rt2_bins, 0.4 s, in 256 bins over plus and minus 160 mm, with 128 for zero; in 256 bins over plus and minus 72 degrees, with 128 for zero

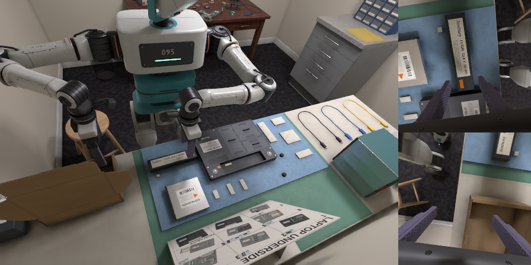R 350 -300 977, 0 0 -100, 100 9 0, 128. L 401 22 951, 0 1 -100, -100 -9 0, 64. Base. Camera 850 -126 1631, -58 25 -77, 28 95 9

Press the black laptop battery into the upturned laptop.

0 128 128 128 128 128 128 0 132 88 114 128 128 128 128 128 128 128
